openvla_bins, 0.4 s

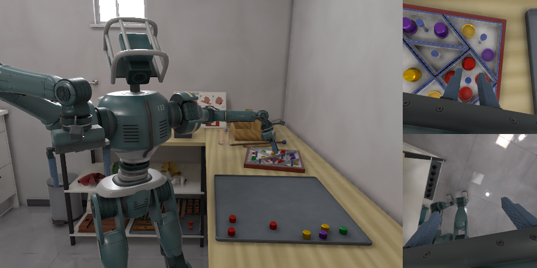R -293 104 714, -1 96 26, -82 14 -55, 110. L 409 91 1581, 39 92 11, -33 25 -91, 29. Base. Camera 583, 1 -96 -26

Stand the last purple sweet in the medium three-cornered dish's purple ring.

128 128 128 128 128 128 255 127 144 55 128 151 133 83 128 128 128
